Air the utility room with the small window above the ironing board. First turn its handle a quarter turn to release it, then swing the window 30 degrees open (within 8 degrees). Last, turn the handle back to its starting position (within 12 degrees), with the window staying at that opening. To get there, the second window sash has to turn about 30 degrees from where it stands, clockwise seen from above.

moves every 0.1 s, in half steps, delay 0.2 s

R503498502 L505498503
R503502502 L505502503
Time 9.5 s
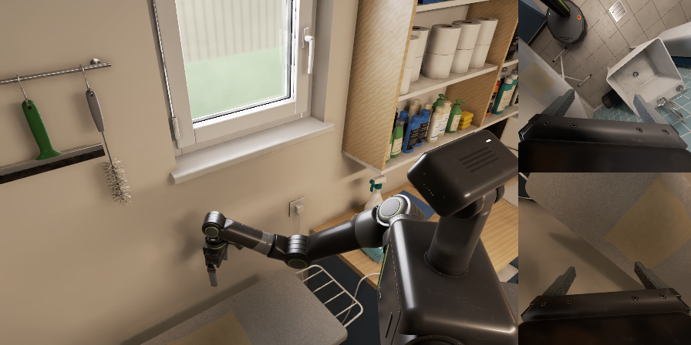C534 R462737457500600500478500403110e531708450 L476635248500600500477500403110e549593254

R503514502e496510500 L506512501e493512508
R504528500e496526500 L506526501e493526508
R504540500e497536498 L503538502e491536507
R502548501e497538498 L503548502e495540501
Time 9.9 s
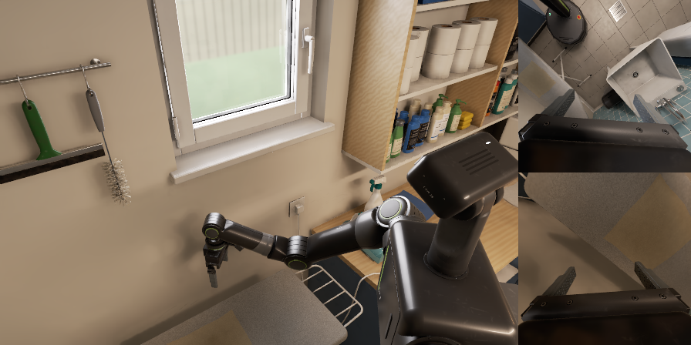C534 R462740457500600500477500403110e531709450 L477637248500600500477500403110e549594253

R502548501e498538499 L505548503e495542501
R502540501e497536498 L505542503e494538506
R503536502e496536500 L506538501e493536508
R503536502e496536500 L506536501e493536508
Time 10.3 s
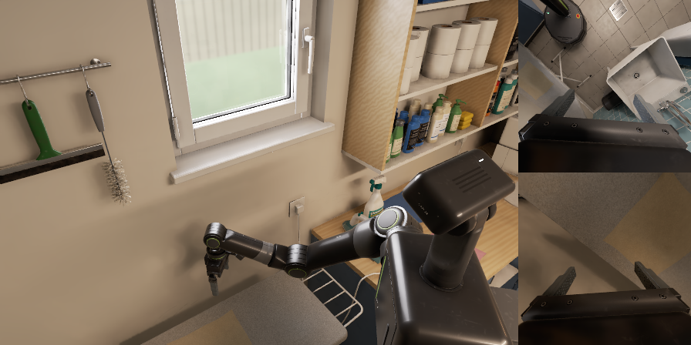C534 R462750457500600500477500403110e531718450 L476647249500600500477500403110e550603253

R503538502e496536500 L505536503e493536508
R502540501e497536498 L505540503e493536508
R502540501e497536498 L503540502e492538505
R503538502e496536500 L503538502e493536508
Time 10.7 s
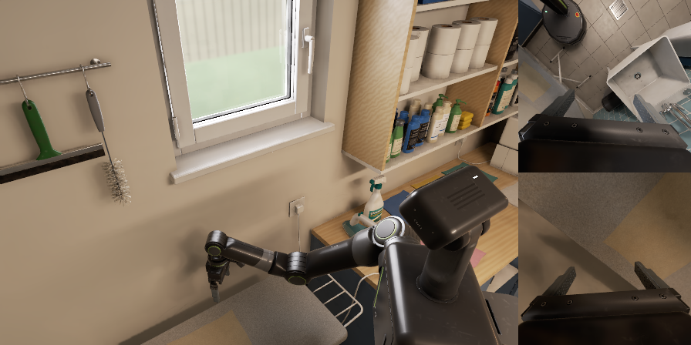C534 R462758457500600500478500403110e531727450 L477655248500600500477500403110e550612253

R504536500e496536500 L505536503e493536508
R503534502e496536500 L506534501e493536508
R502526501e493532500 L506524501e492532514
R502512501 L505512503
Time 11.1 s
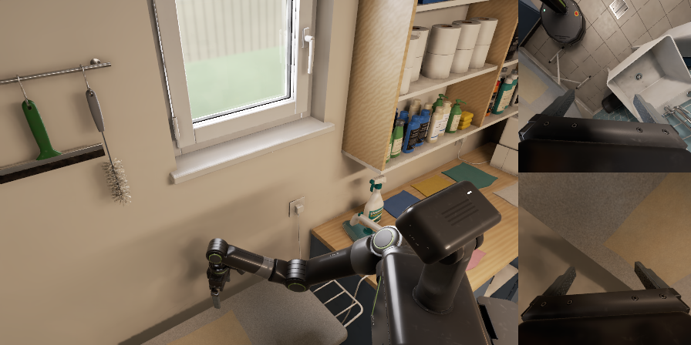C534 R462767457500600500478500403110e531736450 L476664249500600500477500403110e550621253

hold
hold
hold
hold
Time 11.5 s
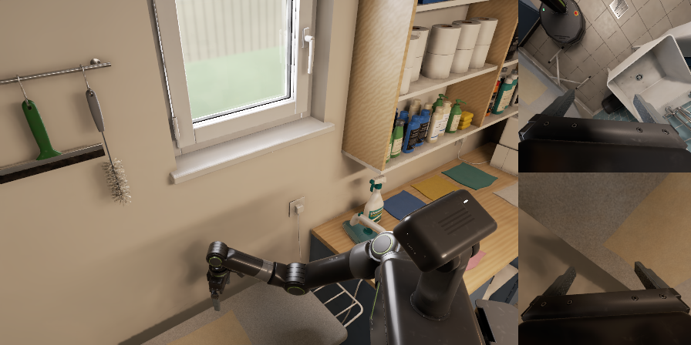C534 R461770457500600500478500403110e530740450 L476667249500600500477500403110e549626254

R504496500500500507460
R504490500501500514460
R505482503503502523460
R508472507506502529460
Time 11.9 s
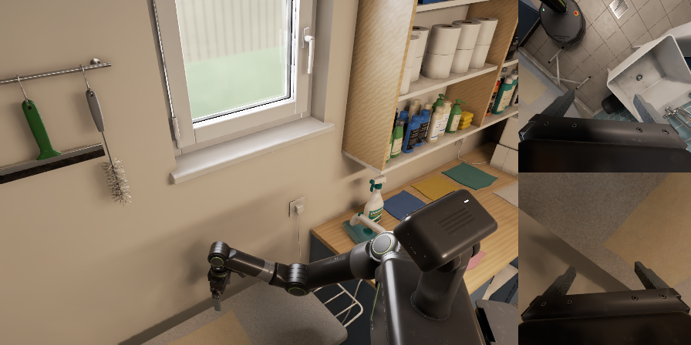C534 R462770457497600500478500403110e531741450 L476668249500600500477500403110e549626254

R512450514508502537460
R516428521510502546473
R520410528514504548500
R524396535516504547500
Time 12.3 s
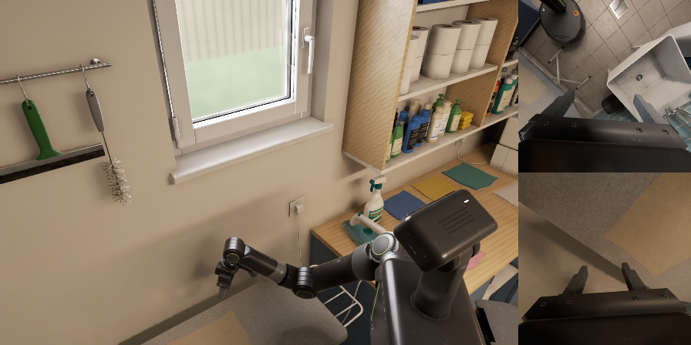C534 R463761459472596506476499403056e538748452 L477668249500600500477500403110e549626254

R528382540519504546500
R530372543522504545500
R533370543524504542500
R537368540525504540500
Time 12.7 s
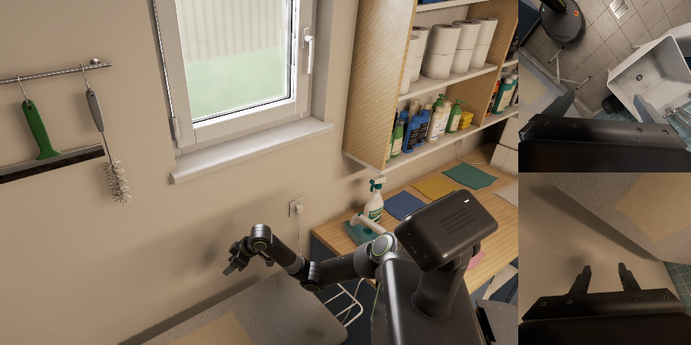C534 R469737466441578519473503404050e547751461 L477668249500600500477500403110e549626254

R539366540524506538500
R541366541526506534500
R542368539527506532500
R545368538527508530500
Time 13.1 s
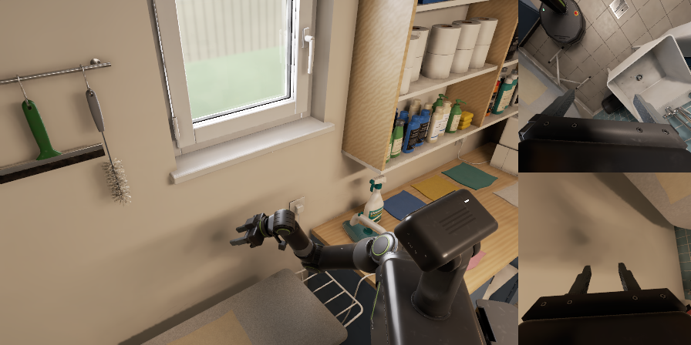C534 R476708474422552534467512406050e550743475 L477668249500600500477500403110e549626254

R548368540526512527500
R552370542524514526500
R553374543522514522500
R556376547520516521500
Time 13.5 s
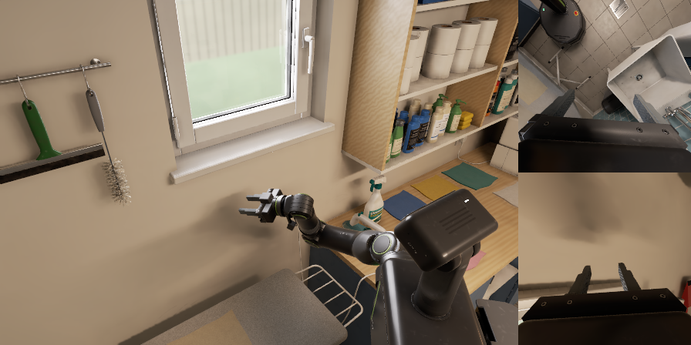C534 R485682482416529546459522412050e552726491 L477668249500600500477500403110e549626254

R558378551517520519500
R561380554513522517500
R563384558510522515500
R566390562507524516500
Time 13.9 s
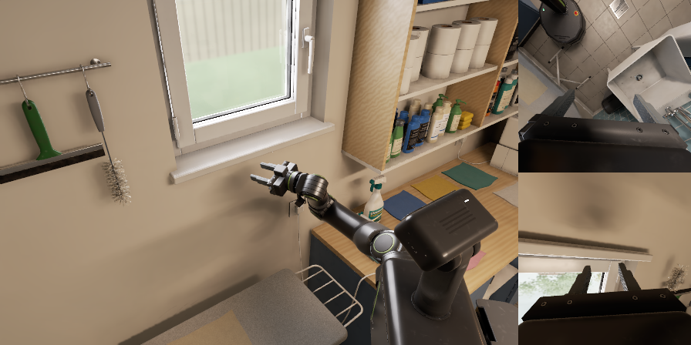C534 R496655492420508560444527421050e559704504 L477668249500600500477500403110e549626254

R570394567504524514500
R571398568499522513500
R575402570497522512500
R576406575497522512500
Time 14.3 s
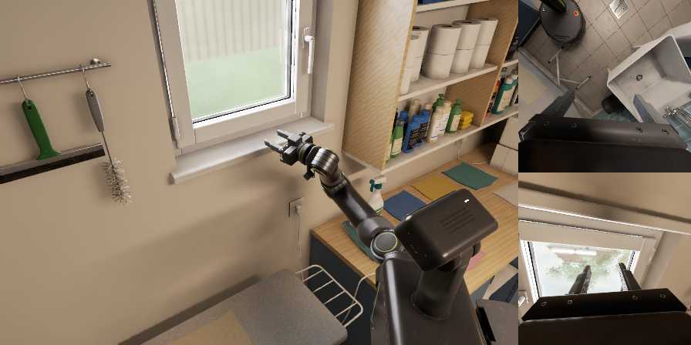C534 R512628507433496574427523436050e571685510 L477668249500600500477500403110e549625254

R575414577495518513500
R576418580493516512500
R580422585493514512500
R579426586494514510500
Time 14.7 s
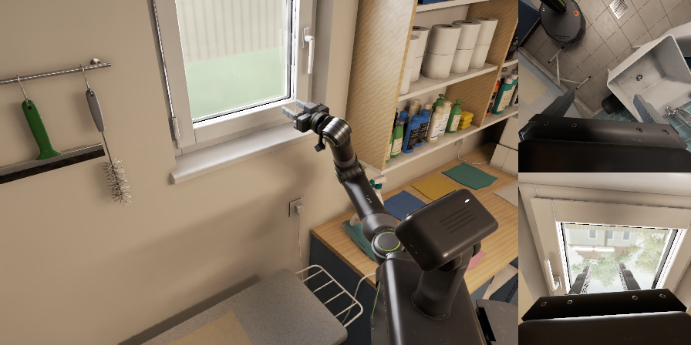C534 R528608524445494583417513446050e582672511 L477668249500600500477500403110e549625254

R579432586497512510500
R576440584497510510500
R568452573499508509500
R556464559500506507500
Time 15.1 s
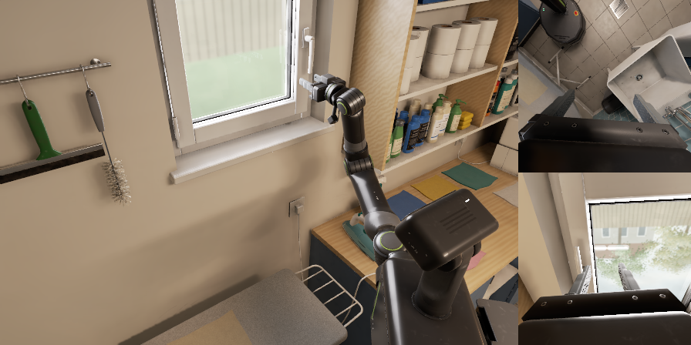C534 R543594540453495588412505453050e589664511 L477667249500600500477500403110e549625254

R542474543
R528482528501504503500
R515490514
hold
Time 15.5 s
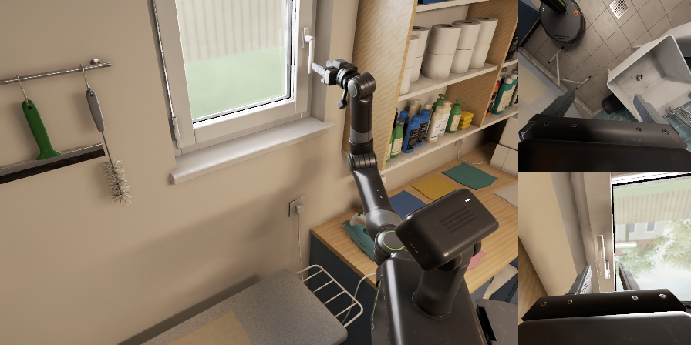C534 R556585555457493590410500457050e591660510 L477667249500600500477500403110e549625254

hold
hold
hold
hold
R504498498
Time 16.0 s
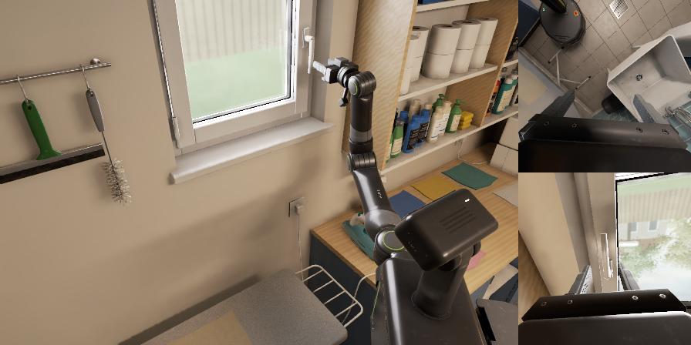C534 R557584556458493590409500458050e591660510 L477667249500600500477500403110e549625254

R505498496
hold
hold
hold
R495498516
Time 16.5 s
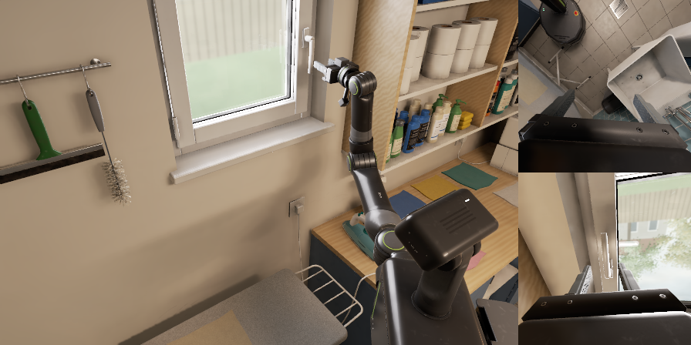C534 R557584556458493590409500458050e591660510 L477668249500600500477500403110e549625254

R486498536500500500495
R476500553
R471500562502500501490
R473496558
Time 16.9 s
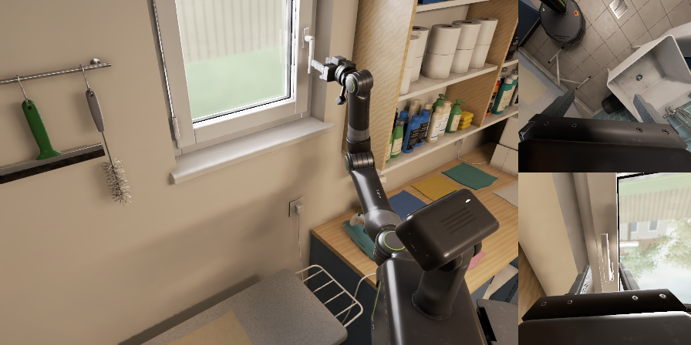C534 R555584561458493590409500458050e588660509 L477667249500600500477500403110e549625254

R480494549
R487494534
R494496522
R498496511
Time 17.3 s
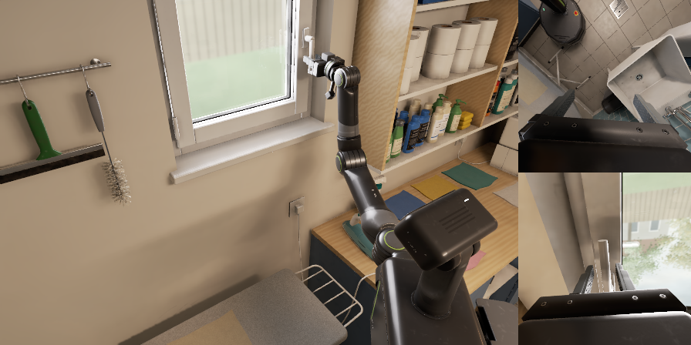C534 R549584573457493590410500457040e581658508 L477667249500600500477500403110e549625254

hold
hold
R504498498500502500460
hold
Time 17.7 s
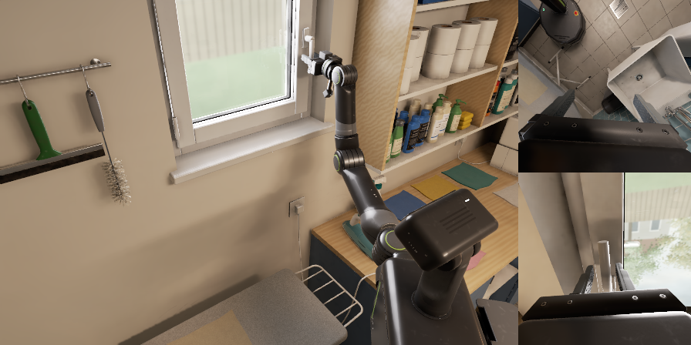C534 R547583576458492590409500458040e579657507 L477667249500600500477500403110e549625254

R502498497500500500500
hold
hold
hold
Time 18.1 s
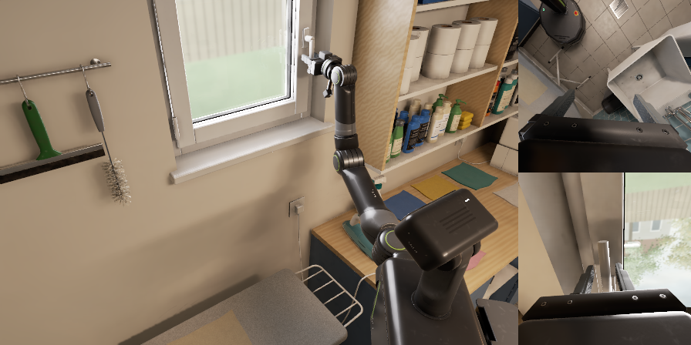C534 R547583576458493591409500458032e578657507 L477667249500600500477500403110e549625254

hold
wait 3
R500500496495500509500
R493498491490500517500
R480496483481500533500
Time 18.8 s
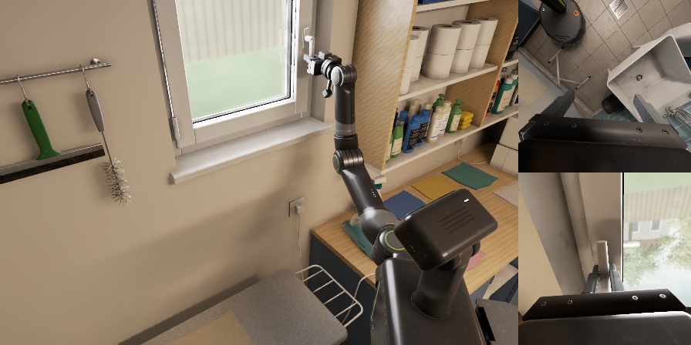C534 R547583576458493590409500458016e578657507 L477668249500600500477500403110e549625254

R466492475469500549500
R459486471464498558500 L499502495
R459480471464498560500
R462474470464498560500
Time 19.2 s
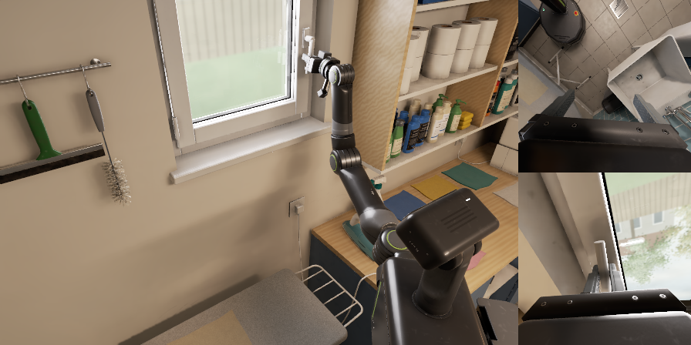C534 R546583575460495591410484459017e573655506 L477667250500600500477500403110e549625254

R465468472465498559500
R470464475467498560500 L501502494
R474460480468498562500
R481458484469500561500
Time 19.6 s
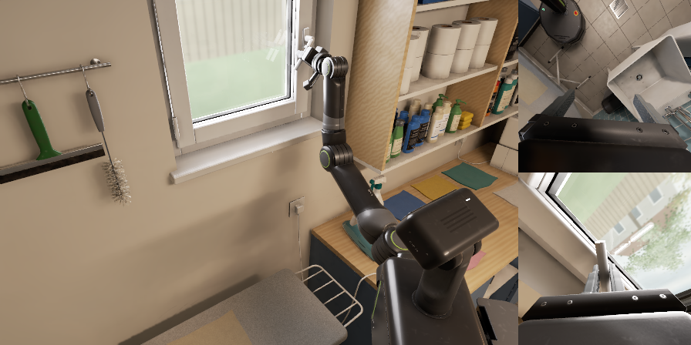C534 R538580571460504592429435473016e564647499 L477667249500600500478500403110e549625254

R488456488469500561500
R493456491471500557500
R497458494474500552500
R502458497481500540500 L504498500
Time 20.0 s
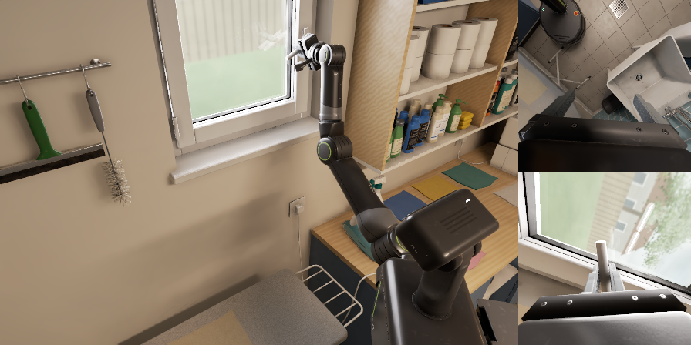C534 R534574568457511590464407494016e561635491 L477667249500600500478500403110e549625254

R505466499489500526500
R505474499499500513500
R507480500504500505500
hold
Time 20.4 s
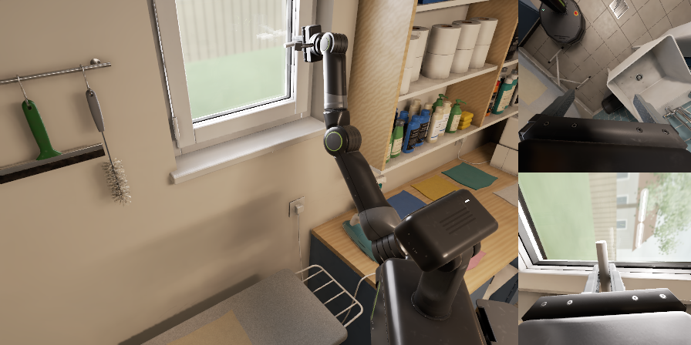C534 R533569567454515588491401512016e565624484 L477667249500600500477500403110e549625254

hold
R512484491505504503500
R518484481506508501500
R530486462506514501500
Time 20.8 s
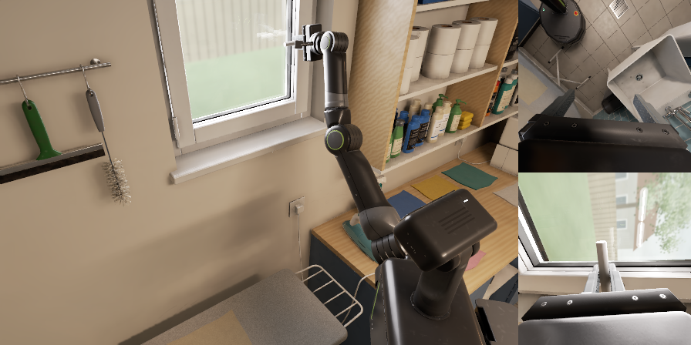C534 R533569567454515587492401513016e566623483 L476667249500600500477500403110e549625254

R539486442503520502500
R546488423502526501500
R549490408504530500500 L509500493
R547494400504534500500
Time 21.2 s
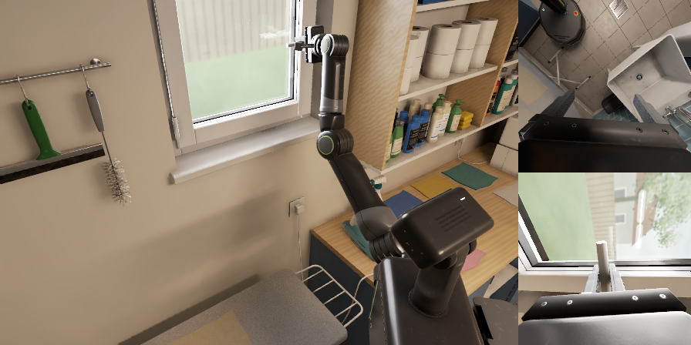C534 R536568562461514591494401512016e560629486 L476667250500600500477500403110e550626253

R545494396503536499500
R540494396501536498500
R536494396501536498500
R530494399501534498500
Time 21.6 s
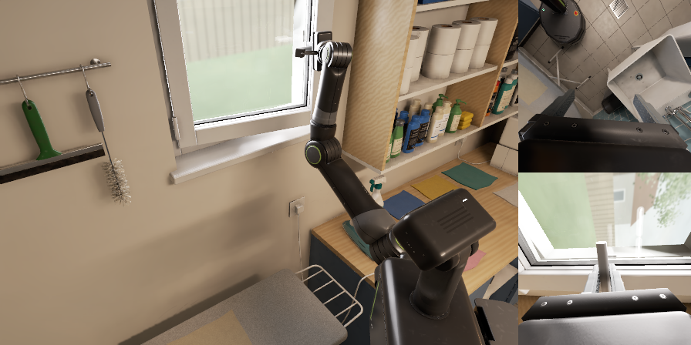C534 R544568541482512598496401512016e550633483 L476667249500600500477500403110e550626253

R524494405501532498500
R520494419501528498500
R517498436500522500500
R514498457500516500500 L507498500
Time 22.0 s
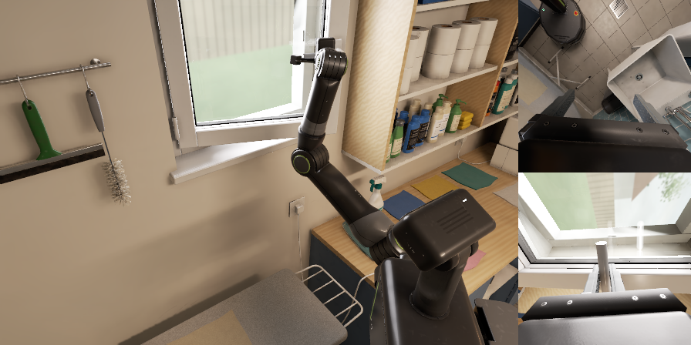C534 R548568519506513599498401513016e538633471 L476668249500600500477500403110e549626253

R514500473501512498500
R515504490501508491500
R515512502501506479500
R519524507500502461500
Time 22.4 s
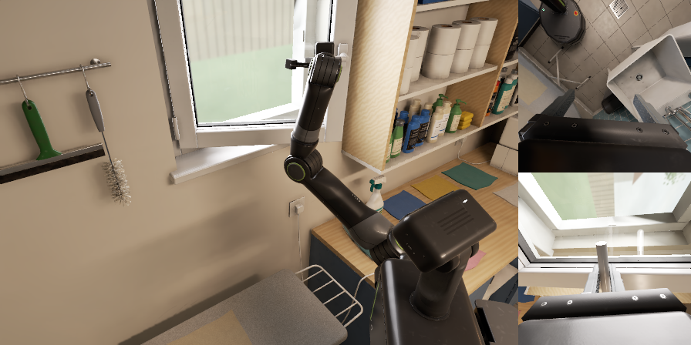C534 R549568509516512598499401513016e533633464 L476668248500600500477500403110e550626253

R524534507501502447500
R530538508502502438500
R537538508499502434500
R543534509499502434500
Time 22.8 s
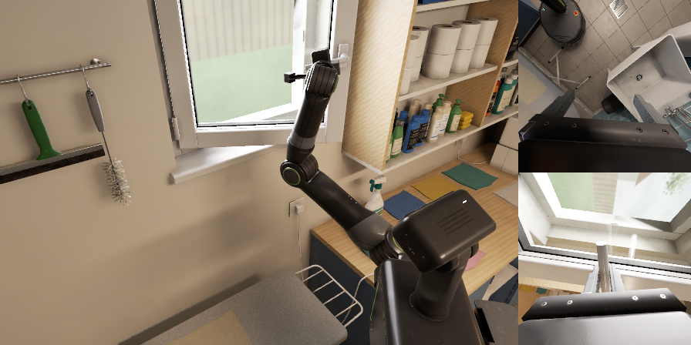C534 R550572507520505598476404510016e531639468 L476668248500600500477500403110e550626253

R549530508501504436500
R551526507501504436500
R555520505501504436500
R560516505501504436500
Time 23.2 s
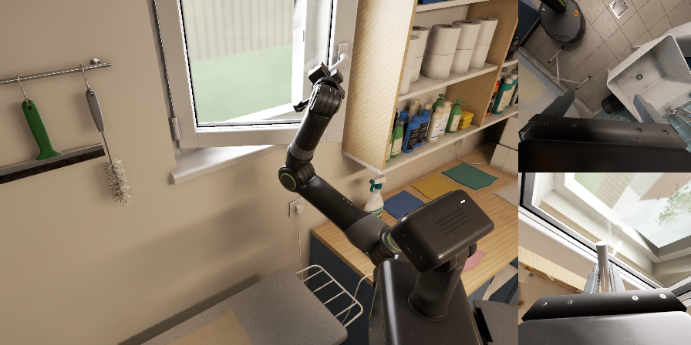C534 R553578508519493598432427508016e532649477 L476668248500600500477500403110e550626253

R560510505503504437500
R560504505502504441500
R558500504504506446500
R550496502505506461500
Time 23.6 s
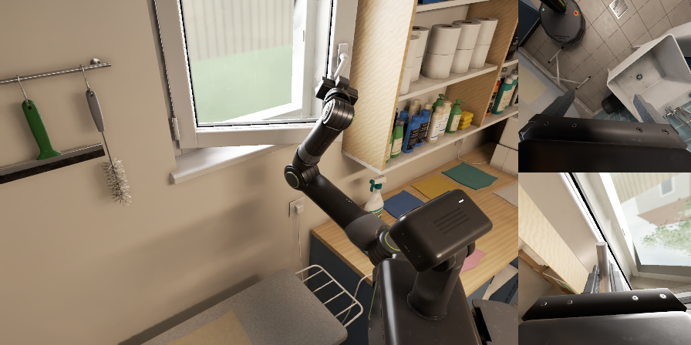C534 R560582508513483598405468507016e538654486 L475668249500600500477500403110e550626253

R541494501503504476500
R528494500502504489500
R517494499
hold
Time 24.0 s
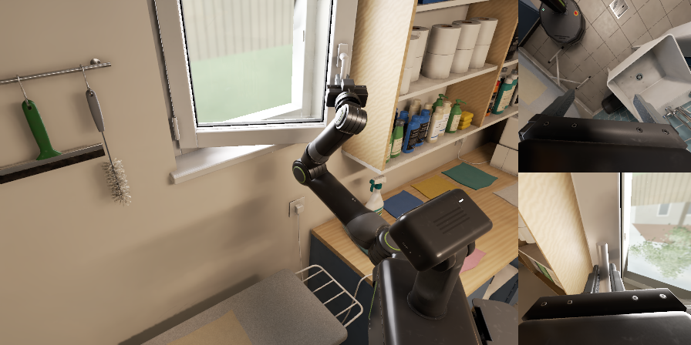C534 R564583509507479597400499507016e544653491 L476668249500600500477500403110e550626253

hold
hold
R517498499503504499516
hold
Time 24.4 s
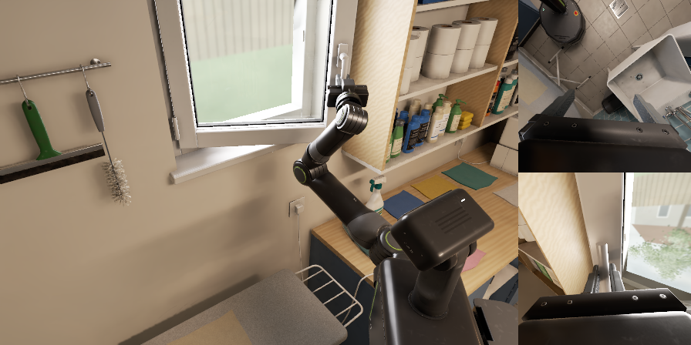C534 R565583509507479597400500507016e544654491 L476668249500600500477500403110e550626253

hold
R516498500
hold
hold
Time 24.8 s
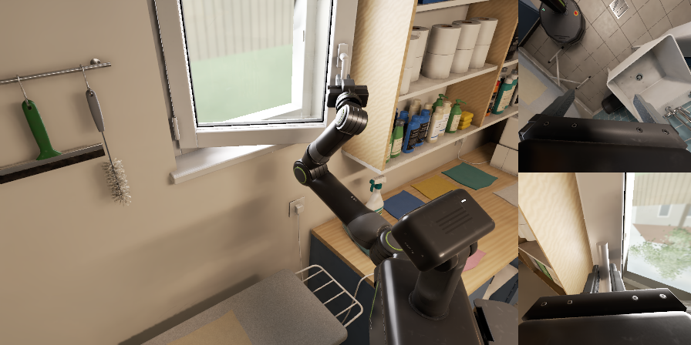C534 R565583509508478597400500508025e544654491 L476668249500600500477500403110e550626253

R499502497500500500540 L501500503
R496504486500500500540
R495506469500500500533
R496510451
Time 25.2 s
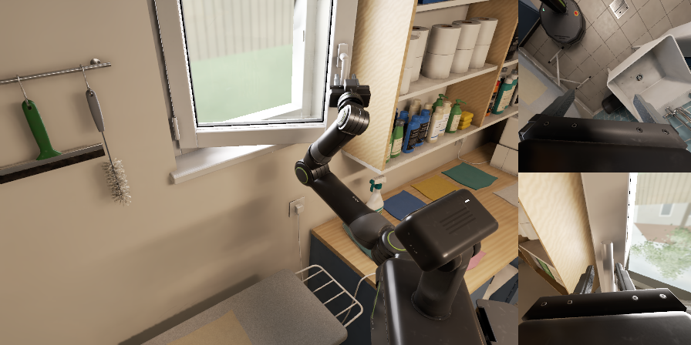C534 R566583508509478597400500509046e543655491 L477668249500600500477500403110e549626254

R496514432
R495518418
R495518418
R498514429
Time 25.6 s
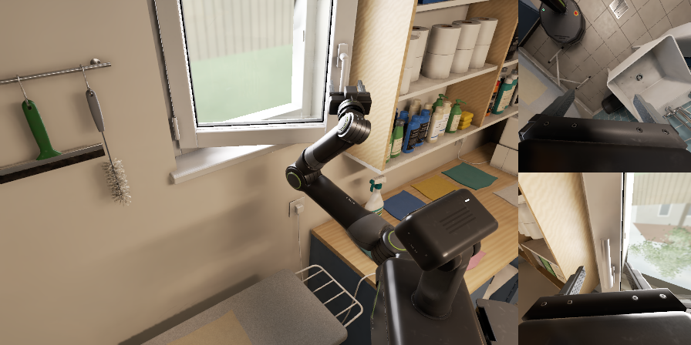C534 R565585498508478597400500509079e533653481 L477668249500600500478500403110e549625254

R501512447
R503508467
R505506484
hold
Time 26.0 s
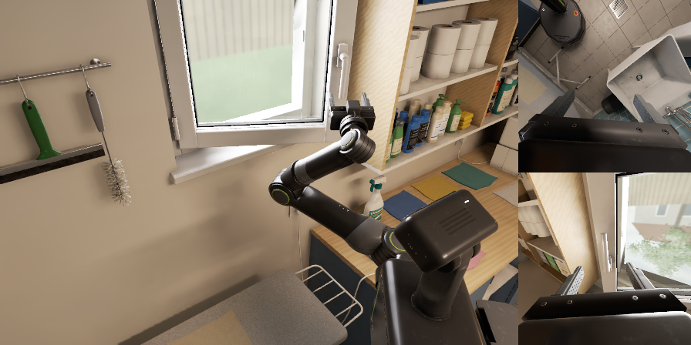C534 R563588483508477597400500508079e521652462 L476668248500600500477500403110e549625254

hold
hold
hold
hold
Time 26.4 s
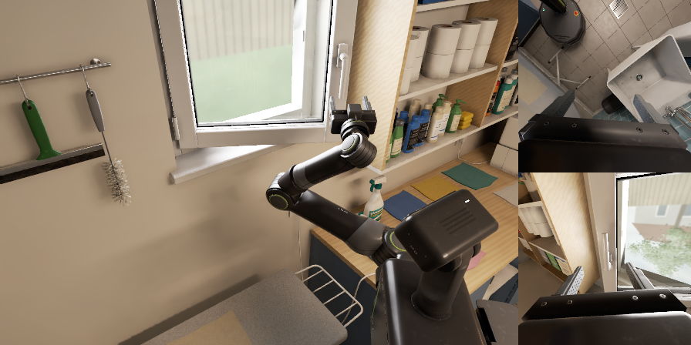C534 R563589479509478597400500509079e519652458 L477668249500600500477500403110e549625254

L504498500
R502500504
R503500506
hold
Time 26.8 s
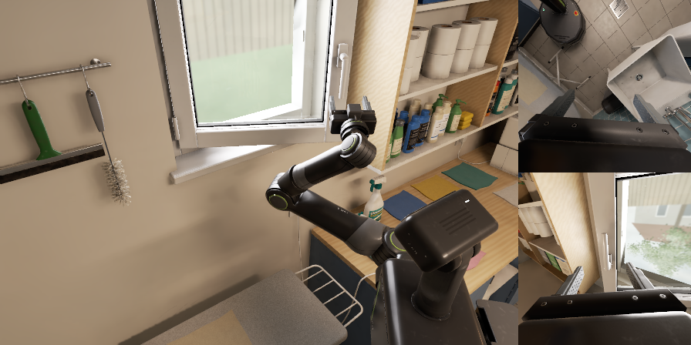C534 R563589479509478597400500509079e519652458 L477668248500600500477500403110e549625254

hold
hold
hold
hold
